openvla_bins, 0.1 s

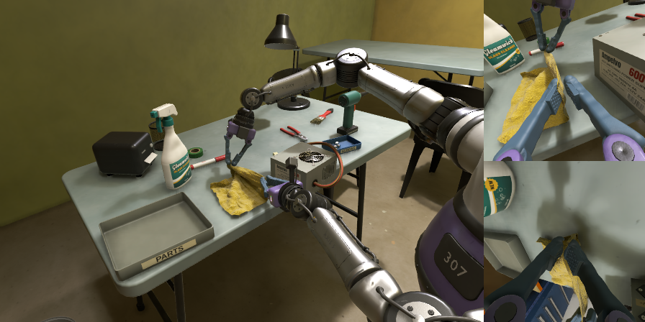R -34 1 1013, -30 93 19, 94 26 22, 2. L 72 60 890, -40 -22 89, 90 -27 34, 2. Camera 548, -7 -87 -48

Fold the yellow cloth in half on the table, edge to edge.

128 128 128 128 128 128 0 128 128 128 128 128 128 1
